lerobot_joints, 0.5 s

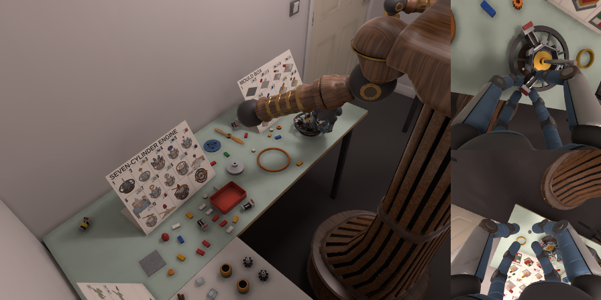R joints 76 79 -89 143 84 -100 -18, 435 -301 1116, 0 0 -100, 10 100 0, 43, tips 0 -32 179, 32 0 179, 0 31 179, -32 0 179. L joints 36 62 -119 130 31 -89 -90, 458 9 891, 33 -7 -94, 92 -20 33, 50, tips 0 42 178, 21 0 181, 0 -28 179, -20 -1 180. Torso joints 443. Base. Camera -408 981 1965, 64 -32 -70, -52 -85 -9
{"right_j1.pos": 75.6, "right_j2.pos": 78.8, "right_j3.pos": -88.6, "right_j4.pos": 142.6, "right_j5.pos": 83.9, "right_j6.pos": -99.8, "right_j7.pos": -18.1, "right_grip.pos": 22, "right_thumb_x.pos": 0.0, "right_thumb_y.pos": -31.6, "right_thumb_z.pos": 178.5, "right_index_x.pos": 31.7, "right_index_y.pos": 0.0, "right_index_z.pos": 178.8, "right_middle_x.pos": 0.0, "right_middle_y.pos": 31.2, "right_middle_z.pos": 178.7, "right_ring_x.pos": -31.7, "right_ring_y.pos": 0.0, "right_ring_z.pos": 178.7, "left_j1.pos": 36.2, "left_j2.pos": 62.1, "left_j3.pos": -118.6, "left_j4.pos": 130.0, "left_j5.pos": 31.3, "left_j6.pos": -88.7, "left_j7.pos": -90.2, "left_grip.pos": 26, "left_thumb_x.pos": 0.0, "left_thumb_y.pos": 42.0, "left_thumb_z.pos": 178.2, "left_index_x.pos": 20.7, "left_index_y.pos": 0.1, "left_index_z.pos": 180.7, "left_middle_x.pos": -0.2, "left_middle_y.pos": -27.6, "left_middle_z.pos": 178.9, "left_ring_x.pos": -20.1, "left_ring_y.pos": -1.0, "left_ring_z.pos": 180.5, "t1.pos": 443.1, "forward.pos": 0.0, "left.pos": 0.0, "turn_left.pos": 0.0}

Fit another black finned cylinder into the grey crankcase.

{"right_j1.pos": 75.7, "right_j2.pos": 78.8, "right_j3.pos": -88.6, "right_j4.pos": 142.6, "right_j5.pos": 83.9, "right_j6.pos": -99.8, "right_j7.pos": -18.1, "right_grip.pos": 22, "right_thumb_x.pos": 0.0, "right_thumb_y.pos": -32.3, "right_thumb_z.pos": 178.8, "right_index_x.pos": 32.1, "right_index_y.pos": 0.0, "right_index_z.pos": 178.9, "right_middle_x.pos": 0.0, "right_middle_y.pos": 31.5, "right_middle_z.pos": 178.9, "right_ring_x.pos": -32.1, "right_ring_y.pos": 0.0, "right_ring_z.pos": 178.9, "left_j1.pos": 35.9, "left_j2.pos": 61.8, "left_j3.pos": -118.7, "left_j4.pos": 128.5, "left_j5.pos": 32.2, "left_j6.pos": -87.9, "left_j7.pos": -90.8, "left_grip.pos": 26, "left_thumb_x.pos": 0.0, "left_thumb_y.pos": 42.0, "left_thumb_z.pos": 178.2, "left_index_x.pos": 11.2, "left_index_y.pos": 0.2, "left_index_z.pos": 176.2, "left_middle_x.pos": -0.2, "left_middle_y.pos": -27.6, "left_middle_z.pos": 178.9, "left_ring_x.pos": -10.4, "left_ring_y.pos": -0.7, "left_ring_z.pos": 175.5, "t1.pos": 443.1, "forward.pos": 0.1, "left.pos": 0.0, "turn_left.pos": 0.0}
